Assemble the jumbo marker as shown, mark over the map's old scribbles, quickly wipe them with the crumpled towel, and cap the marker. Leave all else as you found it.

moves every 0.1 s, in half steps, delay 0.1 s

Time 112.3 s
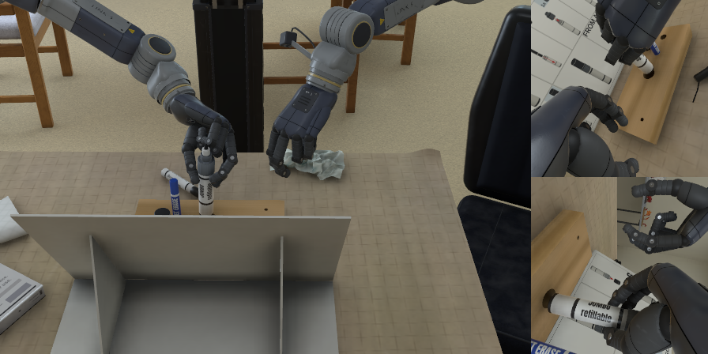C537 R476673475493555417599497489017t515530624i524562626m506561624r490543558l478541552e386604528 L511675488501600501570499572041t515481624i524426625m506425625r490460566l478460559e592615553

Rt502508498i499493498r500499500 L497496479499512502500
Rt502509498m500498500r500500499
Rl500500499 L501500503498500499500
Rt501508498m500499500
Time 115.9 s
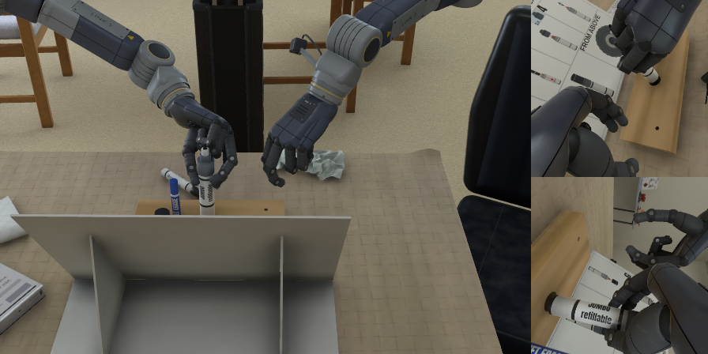C537 R476674476495552415599493489017t514529624i524562626m506561624r490543556l478541551e384610531 L510674481500600500578500563041t515481624i524426625m506425625r490460566l478460559e589615548

R512502503501500512500t500506499r500499501
R514502503502500514500t500505499m499500500l500500501
R512502499500500513500i500496499r500499502l501500502
R506504501501500507500l501499502e525484486
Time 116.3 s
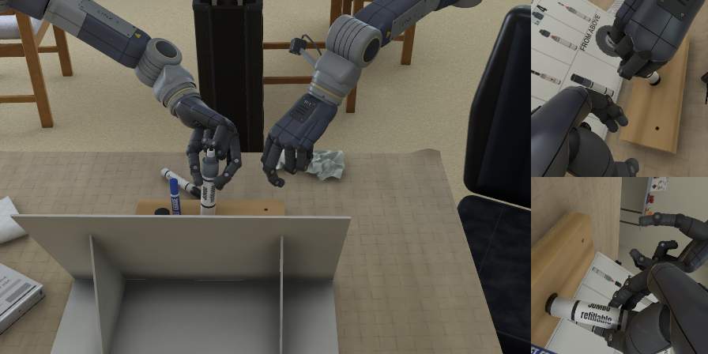C537 R478674476491552415599500490017t513529624i523561626m506561625r490543557l478541552e389606527 L510674481500600500578500563041t515481624i524426625m506425625r490460566l478460559e589615548

R501504503t500505499m501500500r500499502
R501504503l500499501
R501504503l500500501
R499502502499500497500i499497499r500500501
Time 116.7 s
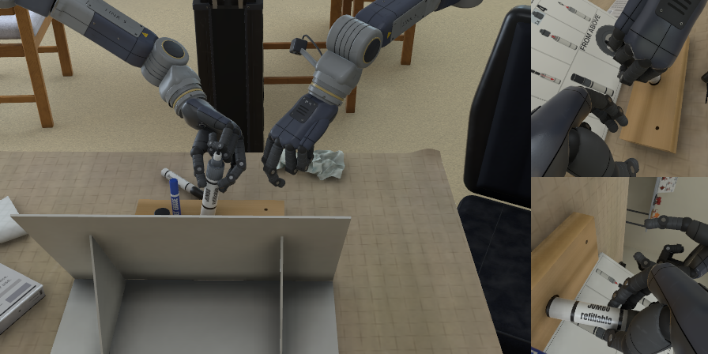C537 R479675475489552415599504489018t513529624i524562626m506562625r490541559l479540554e392604525 L510674481500600500578500563041t515481624i524426625m506425625r490460566l478460559e589615548

R495502502499500493500
R489504504499500488500
R484504505499500484500
R484506505498500486500
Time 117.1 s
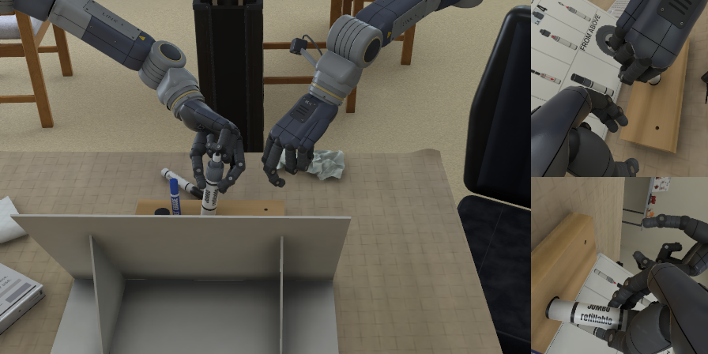C537 R478676475492552415599499490018t513529624i524562626m507562625r490542560l478540554e389608527 L511674481500600500578500563041t515481624i524426625m506425625r490460566l478460559e589615548

R486508502499500488500
R490510502
hold
hold
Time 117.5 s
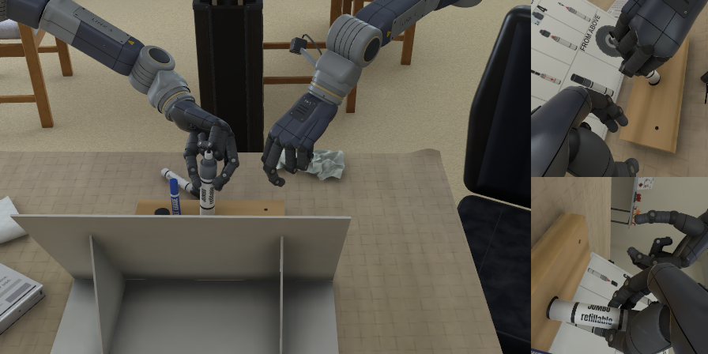C537 R476675476496551414599490490018t512529624i524562626m507562625r490542559l478540554e384614532 L510674481500600500578500563041t515481624i524426625m506425625r490460566l478460559e589615548

hold
R503506499501500507500
R511500501500500513500
R513500502501500516500
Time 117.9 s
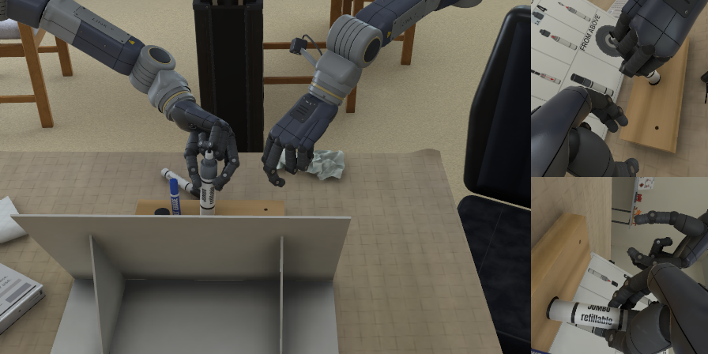C537 R477675476495551414599492490018t512529624i524562626m507562625r490542559l478540554e385612531 L510674481500600500578500563041t515481624i524426625m506425625r490460566l478460559e589615548

R512500503499500515500
R509498504
R506498505
R503498504
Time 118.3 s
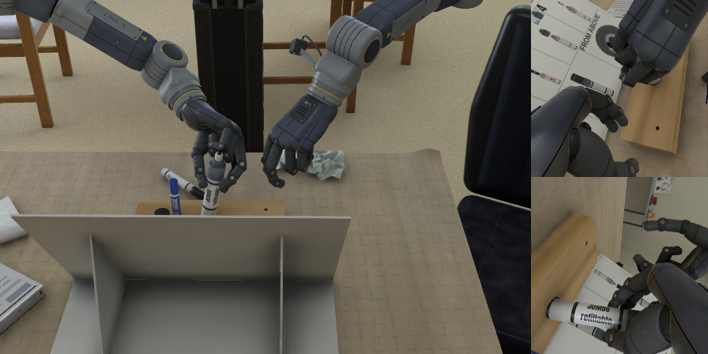C537 R479676476490550414599502490018t513529624i524562626m507562625r490542560l478540554e391607526 L510674481500600500578500563041t515481624i524426625m506425625r490460566l478460559e589615548

R501498503501500498500e506494496
Re506494496
hold
R501500503
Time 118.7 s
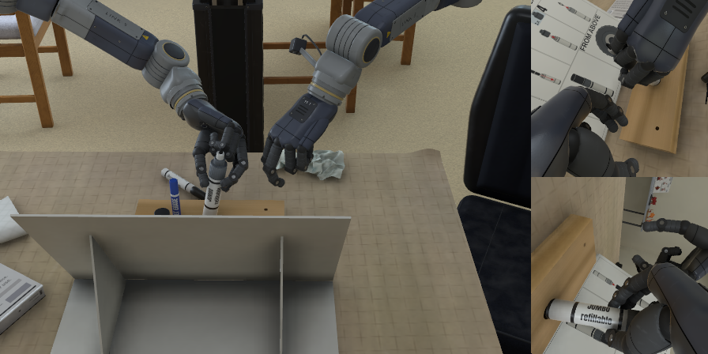C537 R480675476491551414599501490018t513529624i524562626m507562625r490542560l478540554e392607526 L510674481500600500578500563041t515481624i524426625m506425625r490460566l478460559e589615548

hold
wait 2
R500498504
hold
hold
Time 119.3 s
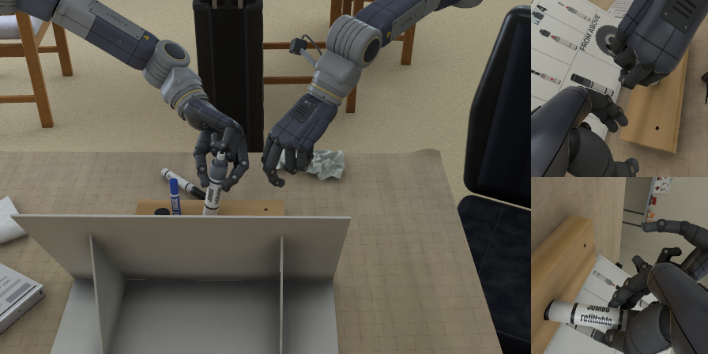C537 R480675476491551414599501490018t512529624i524562626m507562625r490542560l478540554e392607526 L510674481500600500578500563041t515481624i524426625m506425625r490460566l478460559e589615548

hold
R496500503500500496500
R494500504500500491500
R492500503502500487500t502504499
R489500504503500486500
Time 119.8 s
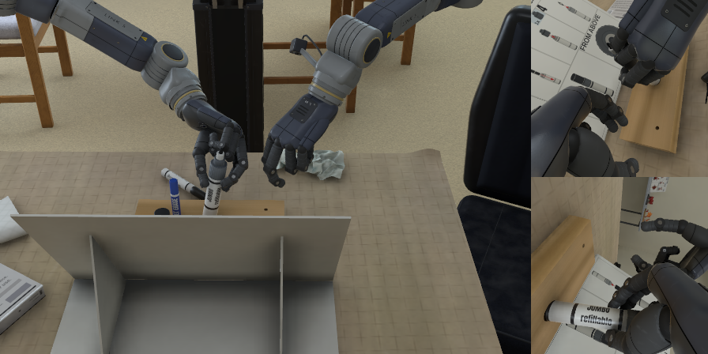C537 R480675476492551414599498490018t512529624i524561626m507562625r490542560l478540554e390609527 L510674481500600500578500563041t515481624i524426625m506425625r490460566l478460559e589615548

R487502503501500485500
R487504503501500485500t502506499m500498499
R488504501501500485500t503507499
R488504501502500487500t503508498r500500499
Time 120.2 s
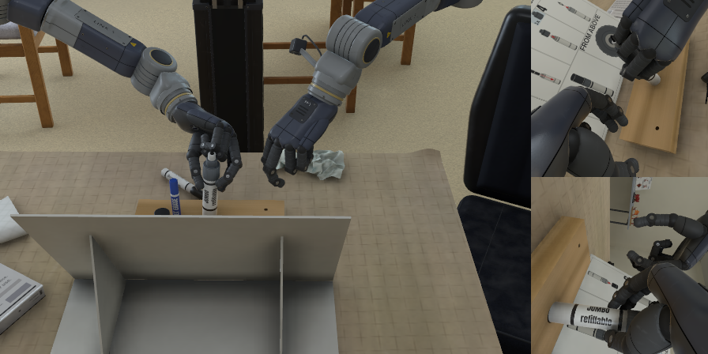C537 R477676476498552415599488490018t512528624i524561626m507562625r490542560l478540554e384615532 L510674481500600500578500563041t515481624i524426625m506425625r490460566l478460559e589615548

R492504503501500494500t502507498
Rl500500499
Ri500496499
R501498503t502509498m499497499r500500499
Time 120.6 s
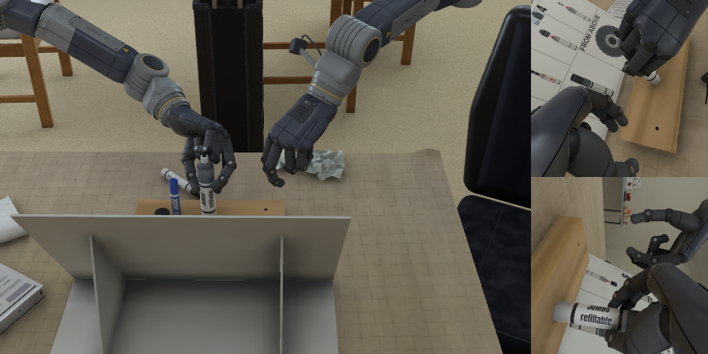C537 R476677476501553415598482490018t513528624i524561626m507561625r490542559l478540554e380620536 L510674481500600500578500563041t515481624i524426625m506425625r490460566l478460559e589615548

Rt502510498i499495499r500501498l500501498
hold
R501498503i499496499r500501498
Rt502509498m500499499
R502496501t502508499i500498499
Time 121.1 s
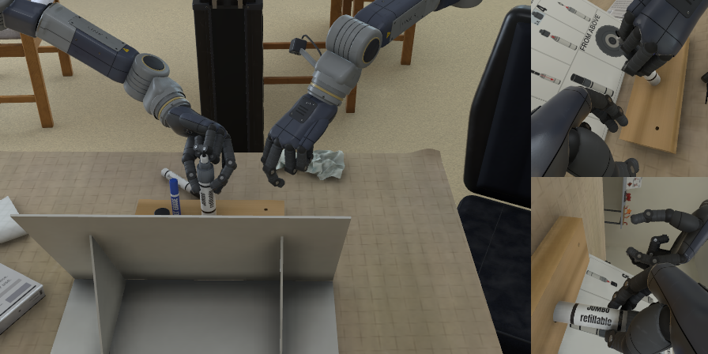C537 R476677476501553415598482490017t513528624i524560626m506560624r490543557l478541552e381620536 L510674481500600500578500563041t515481624i524426625m506425625r490460566l478460559e589615548

Rt502507499r500499501l501500501
R501498503m501500500
Rt502506498r500499502l501499502
R500502504t502505499
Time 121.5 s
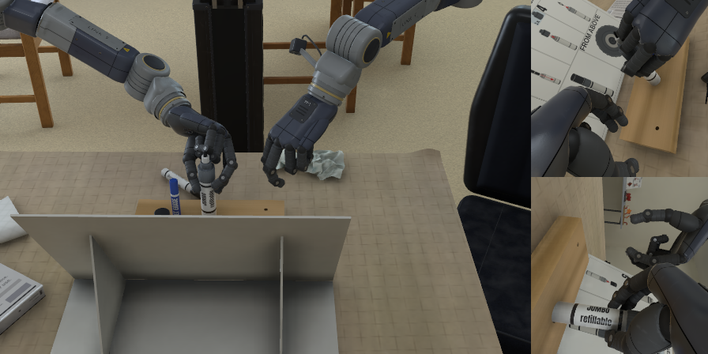C537 R476677476501553415598482490018t513528625i524561626m507562625r490542558l479541553e381620536 L510674481500600500578500563041t515481624i524426625m506425625r490460566l478460559e589615548

R498506504i499498500m499499500r500499502l500499502
R498514504501500498500t502508498i499497499m499498499
R498518504r499500500l500501500
R499518502
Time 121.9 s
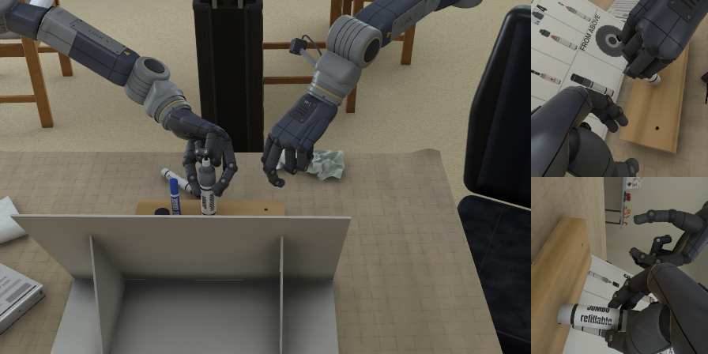C537 R476680476501553415598482490018t513529624i524561626m506562625r490541559l478540554e381623537 L510674481500600500578500563041t515481624i524426625m506425625r490460566l478460559e589615548

R501516503r500501499l500501499e505516504
R499510502t502510498i500495499m500497499r500501498l500500498e504508502
Rt502511497m500496498e503502499
R500500504i499495498r500501498
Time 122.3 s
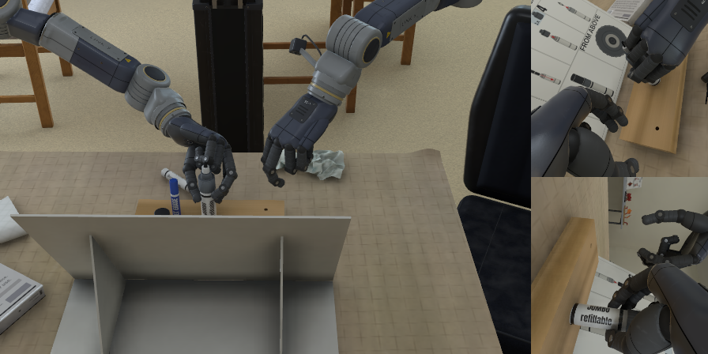C537 R476682476501553415598482490017t513529624i524561626m506561624r490543558l478541552e381625538 L510674481500600500578500563041t515481624i524426625m506425625r490460566l478460559e589615548

Rm500497499l500501499
Rt503510498i499496499m500498500
Rt501505499i500498500m500499500
Rt500501500i501500500m500500499r500499500l500499501
Rt500499500i500501500m500502500
Rt500498500i500503500m500503500
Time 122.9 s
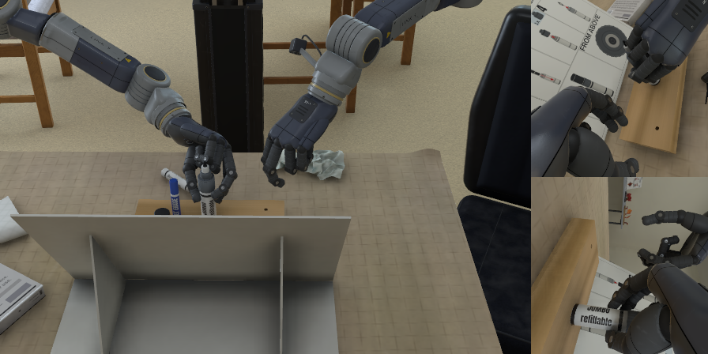C537 R476682476501553415598482490019t512527624i524561626m506562624r490543557l477541552e381625538 L510674481500600500578500563041t515481624i524426625m506425625r490460566l478460559e589615548

Rt501497500i500504500m500504500
Rt501496500i500508500m500505500r500500502l501500501
R499498502498500499500t502497500i500506500m500505501r500500504l501498503
Rt502500500r500499503l501499502
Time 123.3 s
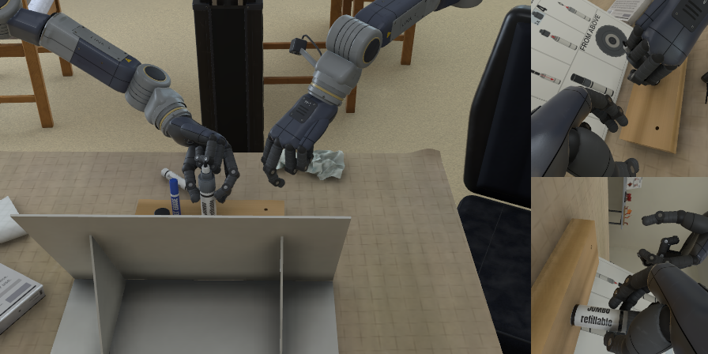C537 R476682476501553415598481490030t513523624i524569626m506567625r490542559l478540554e381625538 L510674481500600500578500563041t515481624i524426625m506425625r490460566l478460559e589615548

Rr500497504l501498503
Rm500501500r500498504l501499503
R498498504r500498503
R499494506r500500502
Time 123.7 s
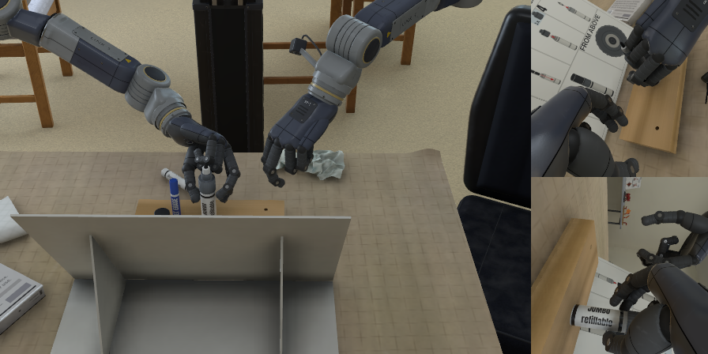C537 R476682476501553415598481490030t514524624i524569626m506569625r490540563l479538557e381625539 L510674481500600500578500563041t515481624i524426625m506425625r490460566l478460559e589615548

R499490515t501497500i500503500m500503500r500500502l500500501
R499486524l500500501
R498482530l500500501e495482496 L495494502500502500500
R497480534m500501500l500501501e493480496 L487488500500506500500
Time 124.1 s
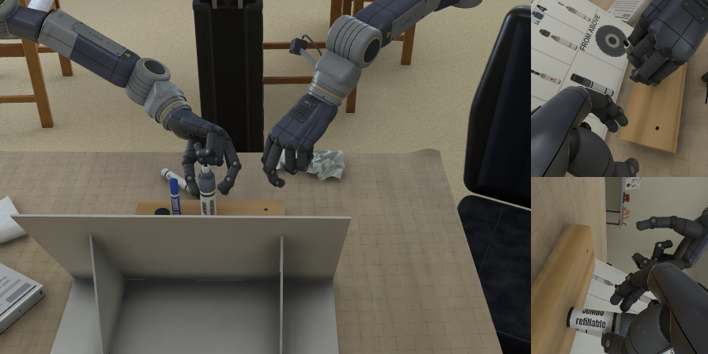C537 R476680481501553415598481490035t515521624i524572626m506572625r490540565l479538558e380623539 L510674481500600500578500562041t515481624i524426625m506425625r490460566l478460559e589615548

R487482536499504502500 L469474496500512500500t500497500i500502500m500501500
R468490538500510504500 L449458491500520500500t500492499i499504499m500503499r500500498l501500499e467478455
R446496538500516509500 L431444486498528499500t500497500i500501500m500501500r500499500l500501500
R424504541499520511500 L420436485498532499500t500502500i500499500r500500501
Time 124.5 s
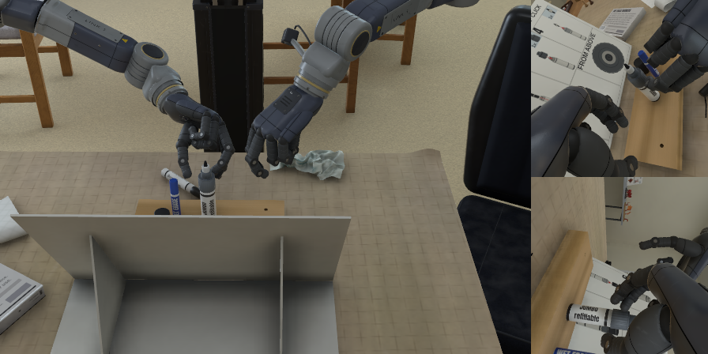C537 R471677487496552415598484485036t515521624i524572626m506572625r490540566l478539559e377621540 L502667479500600500585500553034t515476624i523429625m506427625r490460565l479460559e585612543

R414508544498524513500e464496536 L415440487500534500500r500500501
R409508545497526514500 L416454485500534500500
R410510543499526515500 L416472485500532500500t500501500e421490448
R415510541499526515500 L418490486500530500500e415494451
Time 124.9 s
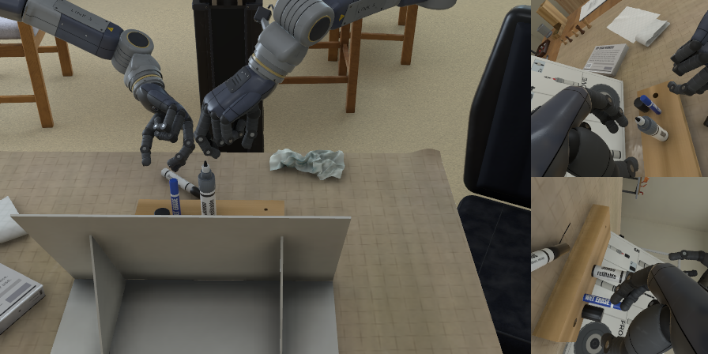C537 R449679497474550417594494466036t515521624i524572626m506572625r490540566l478539559e367620550 L481655475500600500596500527038t515480624i524427625m506426625r490460566l478461559e567608528

R429508536498522513500 L418504485500528500500e412506461
R449506526498516508500 L417510484499528502500e404506464
R471504515500510504500 L422516486499526502500
L436524489498522499500
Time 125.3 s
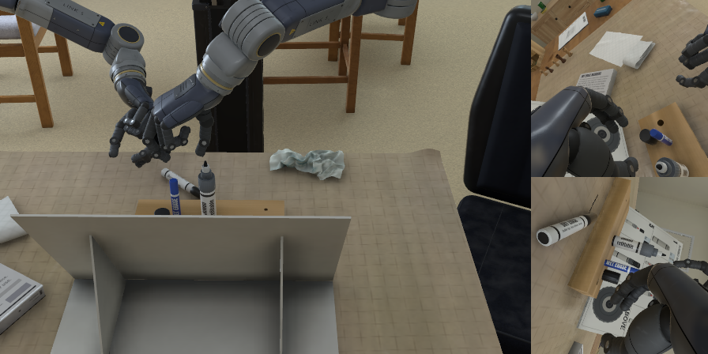C537 R436681503461547421589499455036t515521624i524572626m506572625r490540566l478539559e363620556 L463658471500600501600500506038t515480624i524427625m506426625r490460566l478461559e548608520

R499498502 L454538493498516499500
L477554497
L493564501499502502500
L502564501
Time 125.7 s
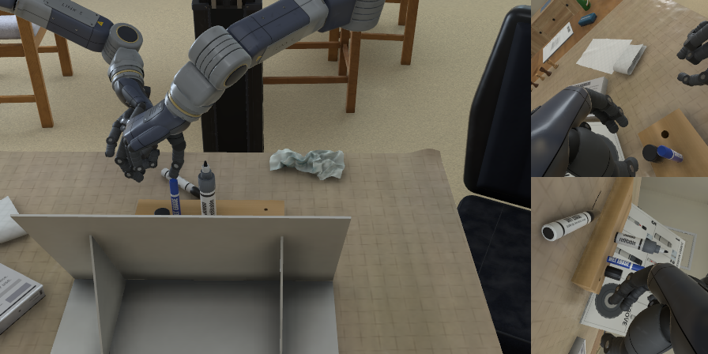C537 R436681503460547421589500455036t515521624i524572626m506572625r490540566l478539559e363620556 L457667469501600500600499499038t515480624i524427625m506426625r490460566l478461559e538612519

L502558501e487524505
L501548503
L501536503
L503522504
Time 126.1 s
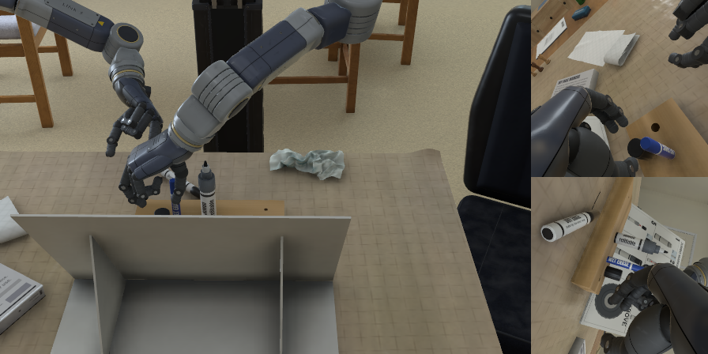C537 R436680503460547421589500455036t515521624i524572626m506572625r490540566l478539559e363620556 L456679469500600500600500498038t515480624i524427625m506426625r490460566l478461559e536618520

L503510504
hold
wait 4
L504498502
hold
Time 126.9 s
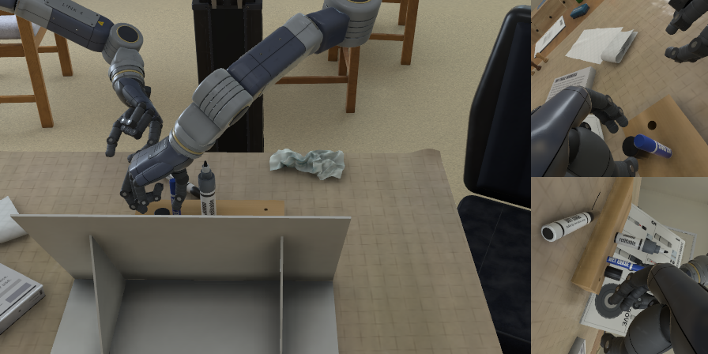C537 R436680503460547421589500455036t515521624i524572626m506572625r490540566l478539559e363620556 L457681469500600500600500498038t515480624i524427625m506426625r490460566l478461559e536620521

L503496504
L503498504
hold
hold
L503504504
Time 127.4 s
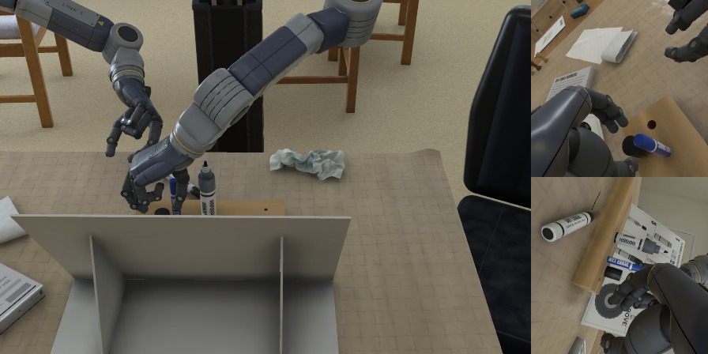C537 R436680503460547421589500455036t515521624i524572626m506572625r490540566l478539559e363620556 L457681469500600500600500498038t515480624i524427625m506426625r490460566l478461559e536620521

L505512503
L505520503
L504524502t500497500i500502500m500503500
L501522503t500493499i500503499m500503499r500500499
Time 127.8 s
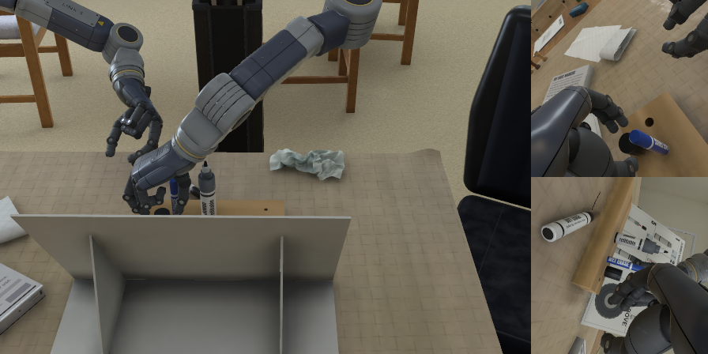C537 R436680503460547421589500455036t515521624i524572626m506572625r490540566l478539559e363620556 L457684469500600500600500498038t515480624i524427625m506426625r490460566l478461559e536621521

L501516503t500498500i500502500m500502500r500500499
Lt500493499i500503500m500503499
Lt500502501i500500501m500500501r500500501
Lt500495500i500502500m500503500r500500499
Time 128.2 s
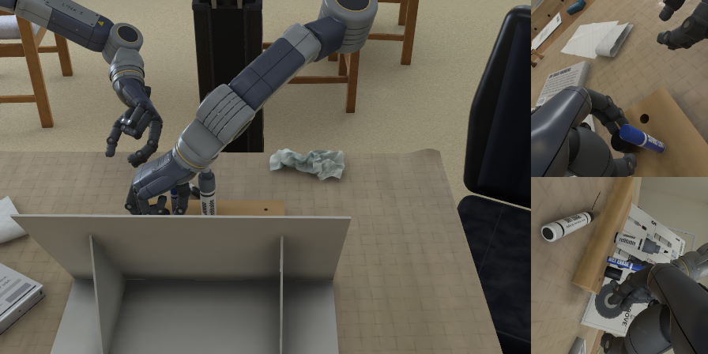C537 R436680503460547421589500455036t515521624i524572626m506572625r490540566l478539559e363620556 L457688469500600500600500498029t515474624i524430625m506430625r490460565l478461559e534623522

Lt500500501i500503500m500502501r500500501
Lt500496500i500505500m500505500
Lt500496500i500504500m500505500r500500501
Li500505500m500505500
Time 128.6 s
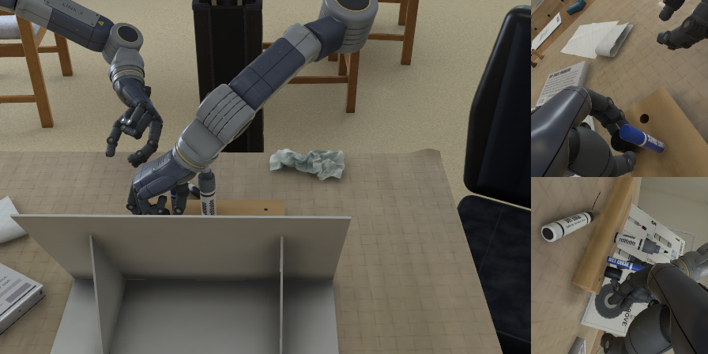C537 R436680503460547421589500455036t515521624i524572626m506572625r490540566l478539559e363620556 L457688469500600500600500498023t515472624i524434625m506434625r490460566l478461559e534623522

Lt501489497i499505499m500505498r500500499l501499499
Lt502477492i498510497m500510496r500500497l501499498
L503500504t503472489i498512495m499512494l501499497
Lt502476491i498511496m499511495r500500497
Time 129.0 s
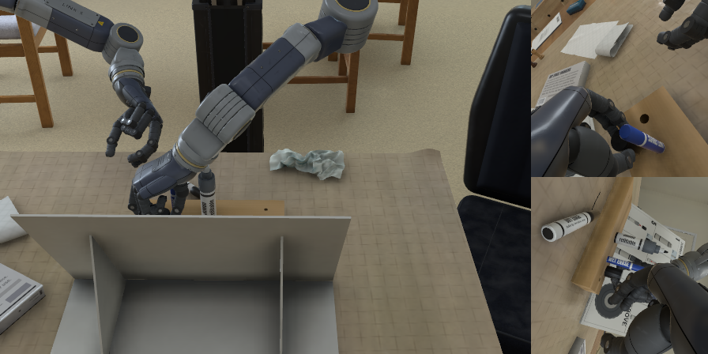C537 R436680503460547421589500455036t515521624i524572626m506572625r490540566l478539559e363620556 L457688469500600500600500498018t516469624i524436625m506436625r490460565l479461558e534623522

Lt502477492i498512496m500512495r500500497l500500498
Lt501478493m500511496r500500497l500500498
Li499512497r500500497l500500498
Lt501480493i499511497m500510496r500500497l500499498
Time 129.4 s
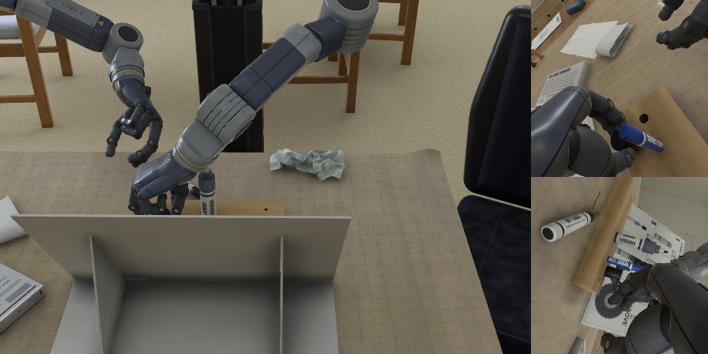C537 R436680503460547421589500455036t515521624i524572626m506572625r490540566l478539559e363620556 L457688469500600500600500498018t515469624i523436625m506436625r490460561l479460555e535623522

L501496503t501483494i499509497m500509496l500499498
L501490503t501485495i499508498m500507497r500499497l500499498
L501478503t501487496i499507498l500499498
L504454502i499506498m500506498
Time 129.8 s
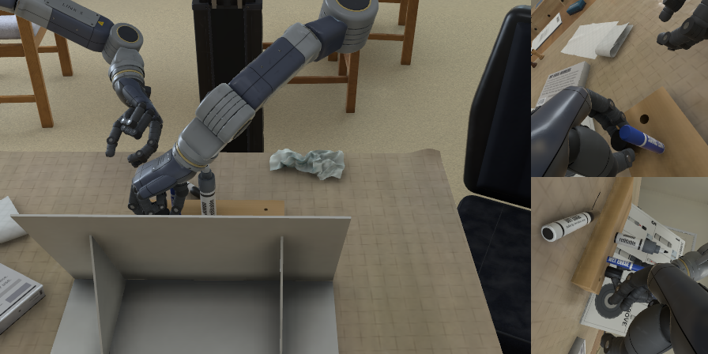C537 R436681503460547421589500455036t515521624i524572626m506572625r490540566l478539559e363620556 L457687469500600500600500498018t515469624i524436625m506436625r490460558l478459553e535623522

L504428502r499499499e512462488
L501406503t500487496e513450486
L505396504500498500500e519446489
L520400510500486500500t501486495i499508498m500508497r500498499
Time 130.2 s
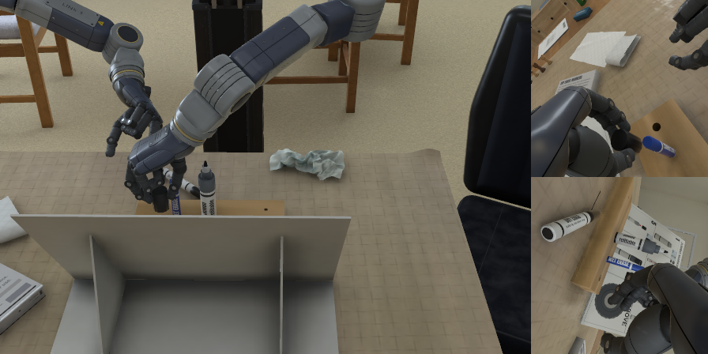C537 R436680503460547421589500455036t515521624i524572626m506572625r490540566l478539559e363620556 L457673469500600500600500498018t515469624i524436625m506436625r490459557l478458551e538616520

L541416516500472500500
L563444522500462500500t501484495
L575470528502458501500t501483495i498509498m500509497e596476527
L567492526502468501500t502482494i498509497
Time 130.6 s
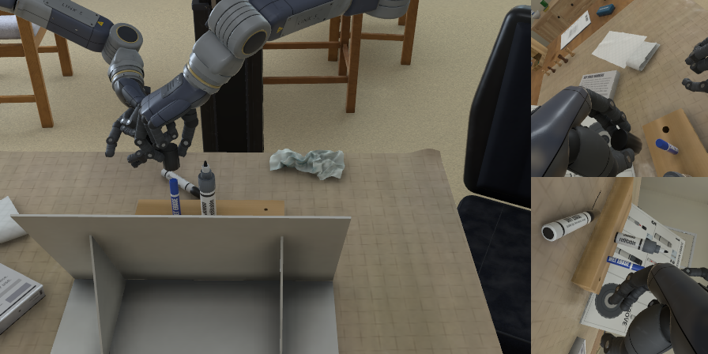C537 R436681503460547421589500455036t515521624i524572626m506572625r490540566l478539559e363620556 L465655472500600499599500517018t515469624i524436625m506436625r490457556l478458551e553607521

L548506521500484500500m500509496
L523512511500494500500t502483495
L509510504
hold
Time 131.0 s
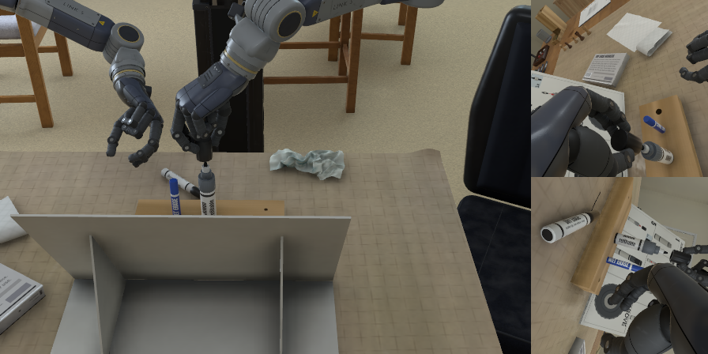C537 R436680503460547421589500455036t515521624i524572626m506572625r490540566l478539559e363620556 L476656476500600499595500532018t515469624i524436625m506436625r490457556l478458551e565606526

hold
hold
L501502503504500500500
L501506503506500501500
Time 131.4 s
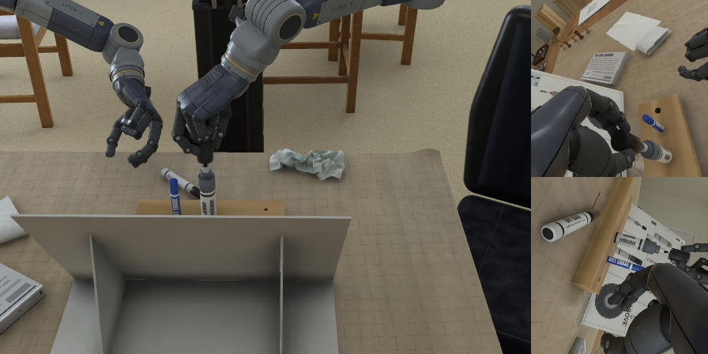C537 R436680503460547421589500455036t515521624i524572626m506572625r490540566l478539559e363620556 L476656476500600500595500532018t515469624i524437625m506436625r490457556l478458551e565607526

L498508504506500501500i499508498m500507498
L498510504507500499500
L500514504
L500518504t501484495m499508497
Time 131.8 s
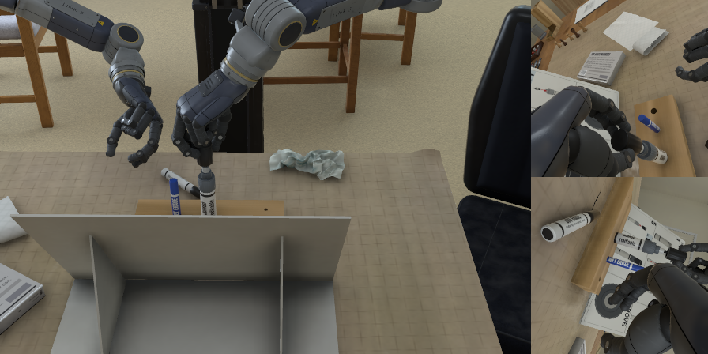C537 R436680503460547421589500455036t515521624i524572626m506572625r490540566l478539559e363620556 L476659476500600506595498532018t515469624i524436625m506436625r490457556l478458551e564608526

L501518503t501486496i498508498
L502516501t501487496i498507498m500507497
L502512501
L501510503t501488496
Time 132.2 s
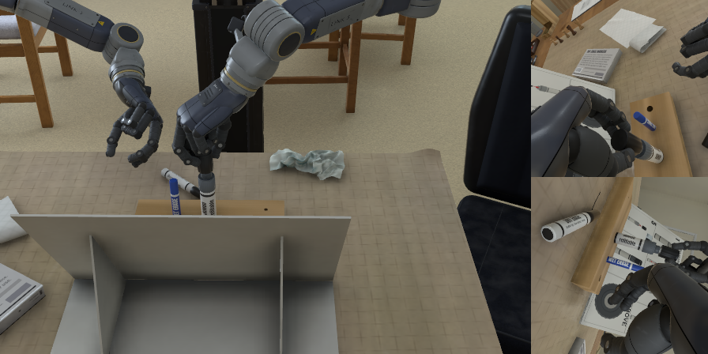C537 R436680503460547421589500455036t515521624i524572626m506572625r490540566l478539559e363620556 L476663476500600506595498532018t515469624i524436625m506436625r490457556l478458551e563610526

L501510503e498502499
L501510503t501487496e498502499
L501512503t501485496e496504498
L503512504t501483495i499508498m499508497
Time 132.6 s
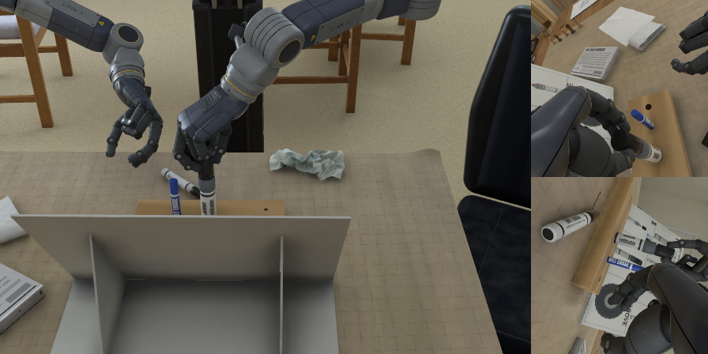C537 R436681503460547421589500455036t515521624i524572626m506572625r490540566l478539559e363620556 L476665476500600506595498532018t515470624i524436625m506436625r490457556l478458551e563611526

L503514504
L504516502t502482494i499508497
Lm500508497
L502510501
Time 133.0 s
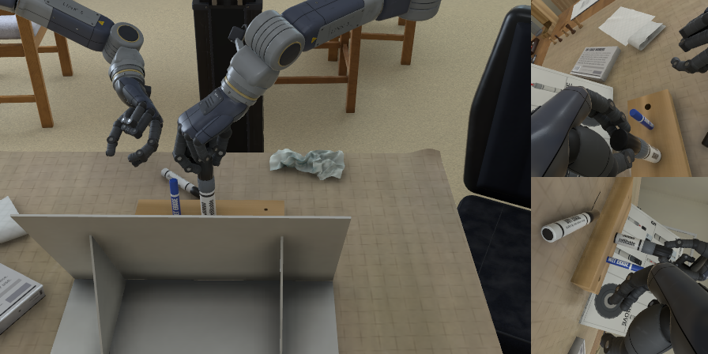C537 R436680503460547421589500455036t515521624i524572626m506572625r490540566l478539559e363620556 L476666477500600505595499532018t515469624i524437625m506436625r490457556l478458551e563612526

L501504503t502481494i498509498m500509497
L503496504t502479493i498510497
L503492504t502478493i498511497m500510497
L501490503t502479493m500510496
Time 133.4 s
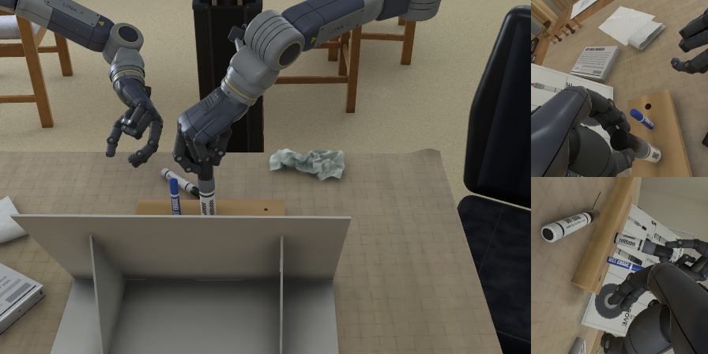C537 R436681503460547421589500455036t515521624i524572626m506572625r490540566l478539559e363620556 L476665476500600505595498532018t515469624i524436625m506436625r490457556l478458551e563611526

Lt502480493i498510497
L502494505t501482494m500509496
Lt501484495i498509497m500508497
Lt501485495i499508497
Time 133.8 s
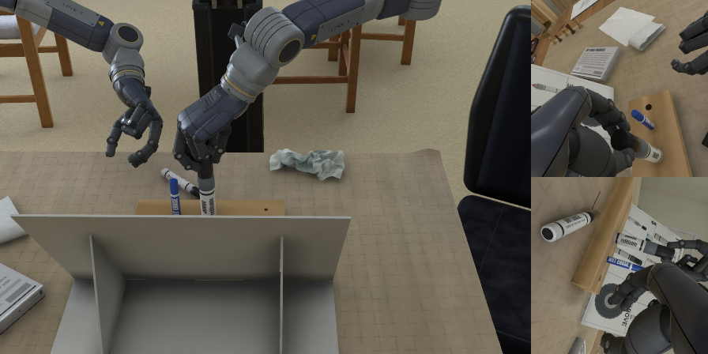C537 R436680503460547421589500455036t515521624i524572626m506572625r490540566l478539559e363620556 L476664477500600505595498532018t515469624i524436625m506436625r490457556l478458551e564611526

Lt501486496i499508498m500507498
L500500500
L501502503t501485495m500507497
L501504503t501486496m500507497
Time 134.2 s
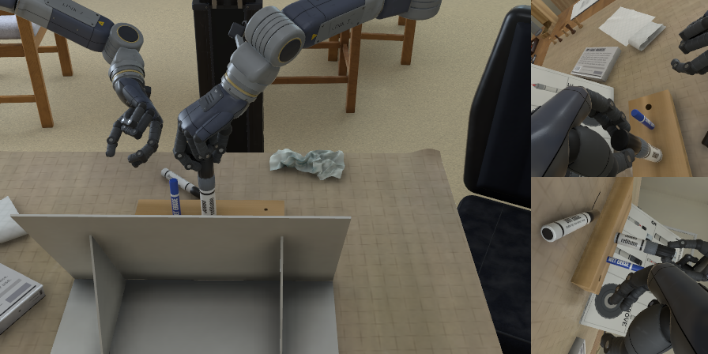C537 R436680503460547421589500455036t515521624i524572626m506572625r490540566l478539559e363620556 L476664476500600505595498532018t515469624i524436625m506436625r490457556l478458551e563611526

L501504503t501488497i499506498m500506498
L501500503t500495499i499502499m500502499
L501492503t500501500i500499500m500499500
L501478503t500502500i500498500m500498500
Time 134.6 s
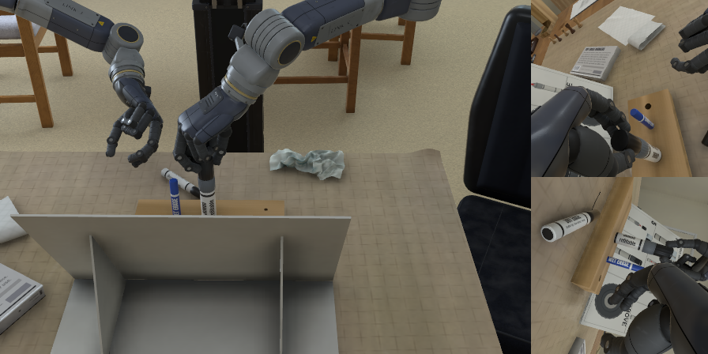C537 R436680503460547421589500455036t515521624i524572626m506572625r490540566l478539559e363620556 L476665477500600505595498532019t515470624i524436625m506436625r490457556l478458551e563611526

L501464503t500503500i500497500m500497500
L510458507500498500500t500503500i500496500m500496500e509474500
L523460516500496500500i500498500m500498500r500500503l500501501
L548470530500490500500t500510500i500491500m500491500r500501504l501503503
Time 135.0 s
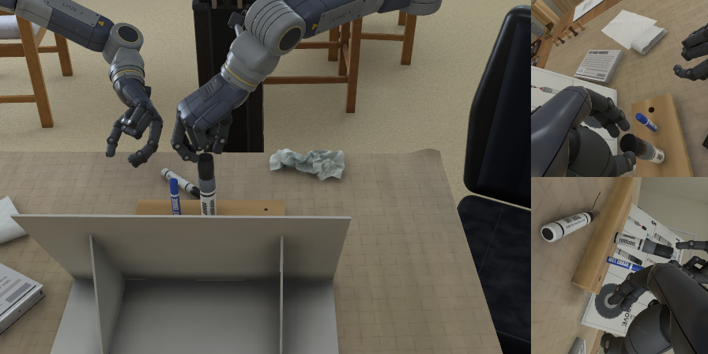C537 R436681503460547421589500455036t515521624i524572626m506572625r490540566l478539559e363620556 L477658477500600505594498533027t515474624i524432625m506432625r490457556l478458551e566606527

L570480543497484501500t500517500i500483500m500483500r500504505l501502505
L585488553497482501500t500517500i500483500m500483500r500502505l500501503e585490562
L592490558498480499500r500500504l500500502e582482569
L592490558498480499500t500505500r500499503l500500502e576486577
